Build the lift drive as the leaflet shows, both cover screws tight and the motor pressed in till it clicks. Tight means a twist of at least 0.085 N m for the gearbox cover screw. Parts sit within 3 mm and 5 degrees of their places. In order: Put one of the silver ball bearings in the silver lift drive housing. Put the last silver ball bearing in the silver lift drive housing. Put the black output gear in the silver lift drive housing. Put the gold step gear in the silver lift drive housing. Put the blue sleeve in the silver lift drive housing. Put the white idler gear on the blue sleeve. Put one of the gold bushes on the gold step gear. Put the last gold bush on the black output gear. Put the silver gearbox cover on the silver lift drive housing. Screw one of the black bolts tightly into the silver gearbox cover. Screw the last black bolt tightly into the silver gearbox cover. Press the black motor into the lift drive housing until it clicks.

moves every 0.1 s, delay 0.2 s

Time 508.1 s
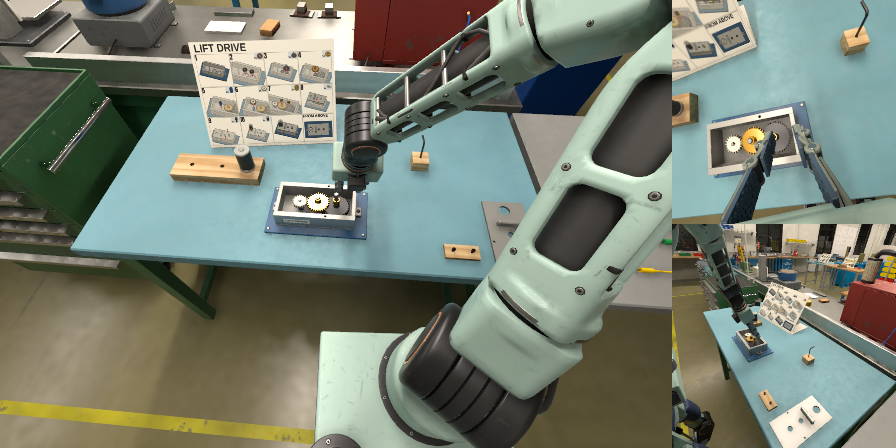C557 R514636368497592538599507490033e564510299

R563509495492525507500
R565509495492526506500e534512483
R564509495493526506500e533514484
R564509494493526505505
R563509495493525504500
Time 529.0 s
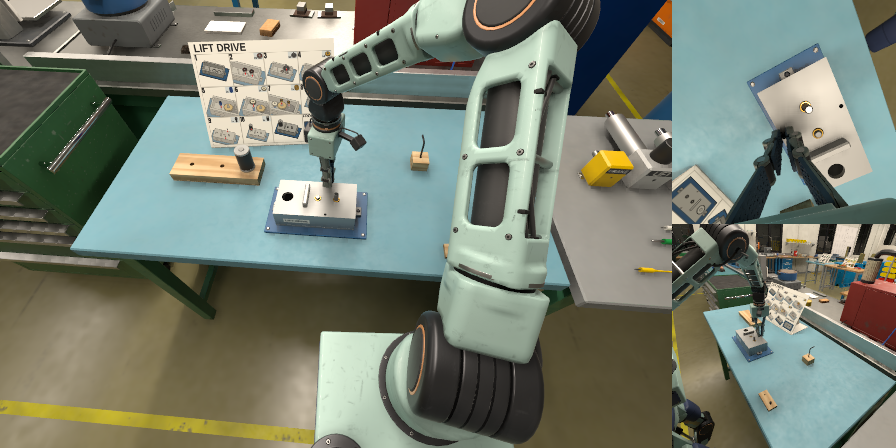C557 R494648384500600502452502412009e542528329

R501501499500555499500
R501502499500556499500
R501502499500556499500e483495496
R501502499500557500500
R501502499500555500500
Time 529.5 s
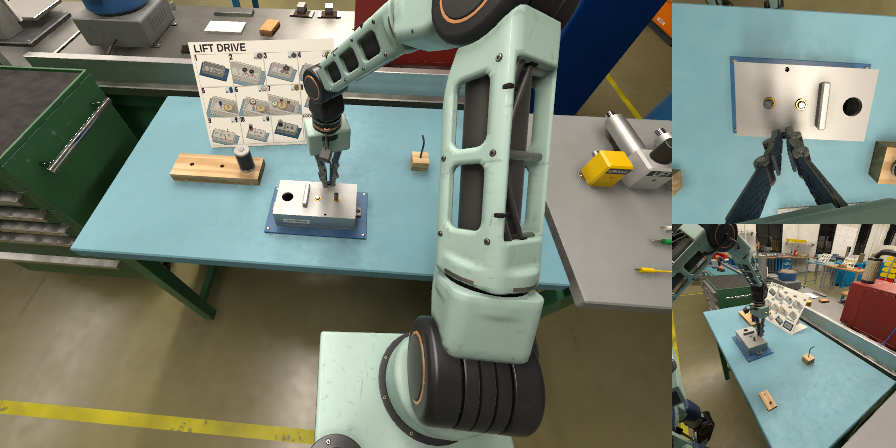C557 R494648384500600502400500498009e532524326

R501502499499555500500
R500502499499556500500
R500502499500556499500
R500502499500557499500
R501502499500556500500e484499496
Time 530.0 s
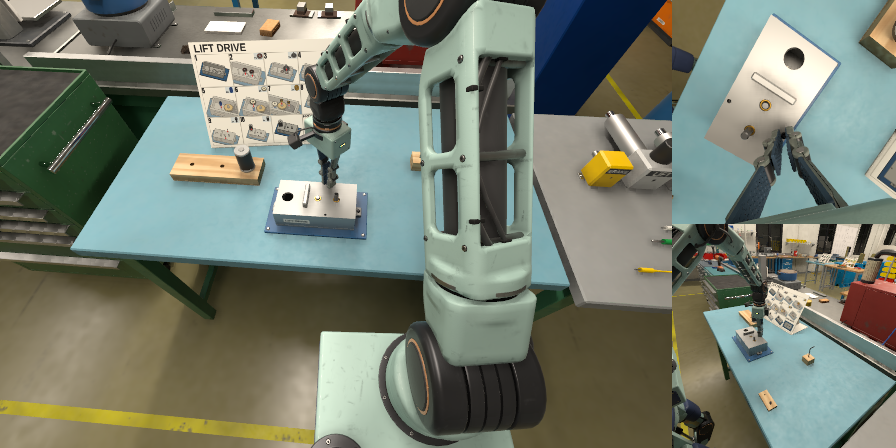C557 R494648384500600501448499586009e522521323

R501502500500555500500
R500502500500556499500
R500502500500551499500
R500502500500533500500
R501502500500512500500
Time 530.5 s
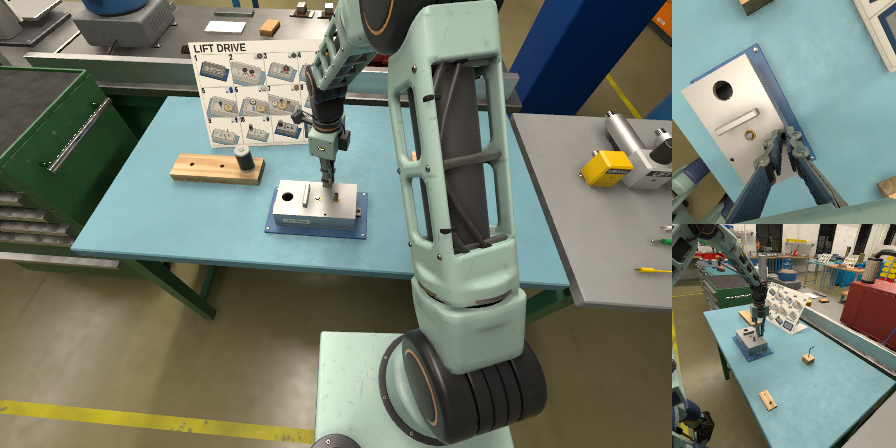C557 R494648384501600501548499588009e513521320

hold
hold
R500502500500500500515
R500502500500500500508
hold
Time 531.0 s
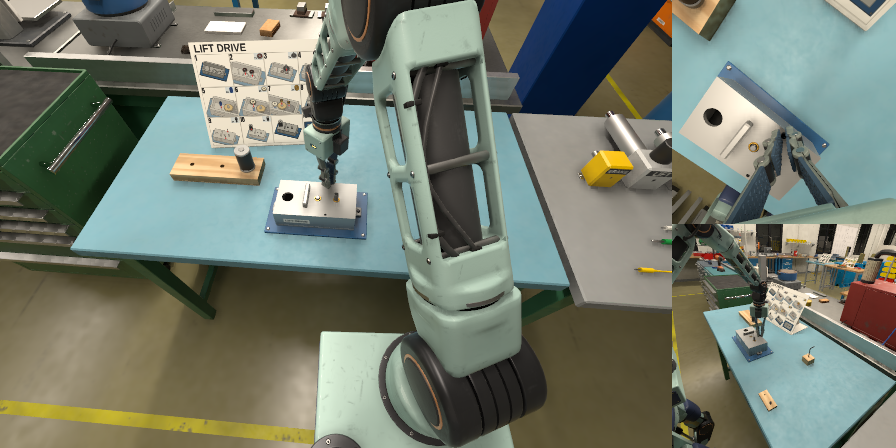C557 R494648384500600501564499577009e512521320

hold
hold
hold
hold
hold
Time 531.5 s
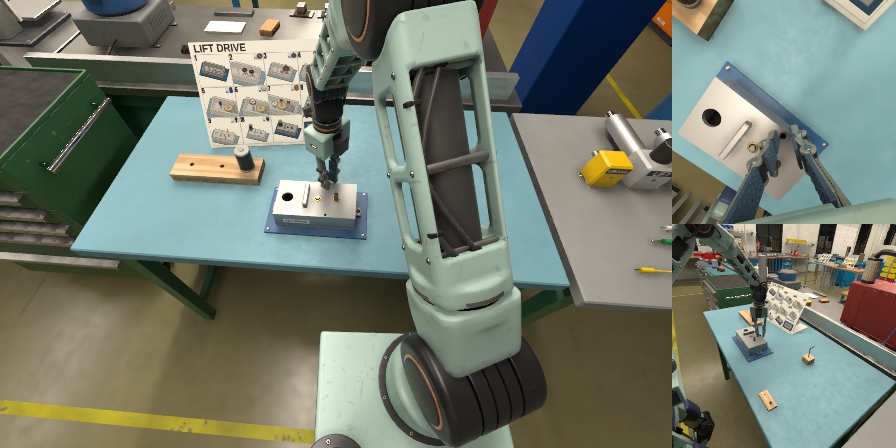C557 R495648384500600501564499576018e512521320

R500501500500487500500
R500501500500464500500
R500501500500449500500e518501507
R500501500500445500500
R501501500500443500500
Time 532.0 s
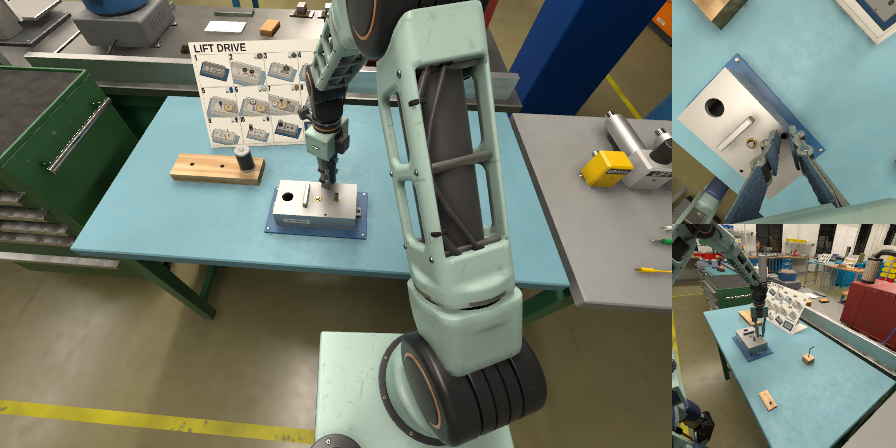C557 R494649384500600501535499593017e516521321

R500501500500443500500
R500501500500443500500
R500501500500443500500e520505507
R500501500500445500500
R501501500500445500500
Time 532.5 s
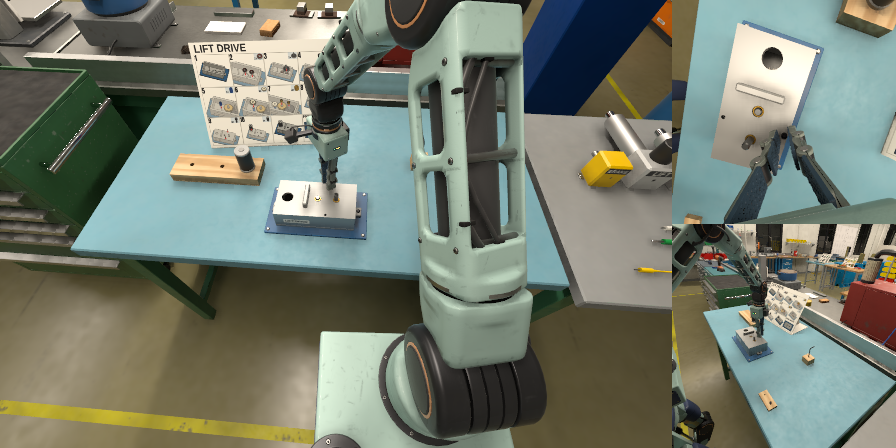C557 R495649384501600501436499577017e526522324

R500501500500445500500
R500501500500444500500
R500501500500444500500e520509507
R500501500500443500500
R500501500500444500500
